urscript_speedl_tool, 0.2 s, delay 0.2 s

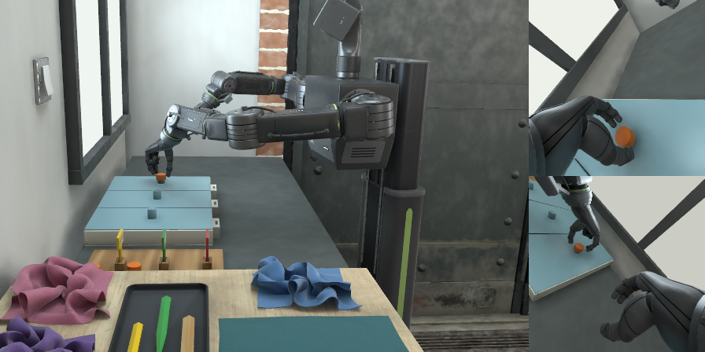R -216 349 1875, 0 100 -1, -93 0 -36, 39, tips 13 13 104, 20 65 105, 6 66 105, -9 34 55, -18 33 50. L -298 423 1670, 0 100 0, 83 0 -56, 42, tips 13 -12 105, 20 -66 105, 6 -66 105, -8 -34 55, -18 -33 50. Base. Camera 501, 1 25 97, 100 -3 0

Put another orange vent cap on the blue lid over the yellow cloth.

speedl(in_tool([0.000, 0.000, 0.000, 0.00, 0.00, 0.00]), a=5) # right
rq_move(130) # right
set_thumb([0.000, 0.000, 0.000]) # right
set_index([0.000, 0.000, 0.000]) # right
set_middle([0.000, 0.000, 0.000]) # right
set_ring([0.000, 0.000, 0.000]) # right
set_little([0.000, 0.000, 0.000]) # right
speedl(in_tool([-0.132, 0.079, -0.051, 0.00, 0.00, -0.37]), a=5) # left
rq_move(123) # left
set_thumb([0.000, 0.000, 0.000]) # left
set_index([0.000, 0.000, 0.000]) # left
set_middle([0.000, 0.000, 0.000]) # left
set_ring([0.000, 0.000, 0.000]) # left
set_little([0.000, 0.000, 0.000]) # left
set_base([0.000, 0.000, 0.00])
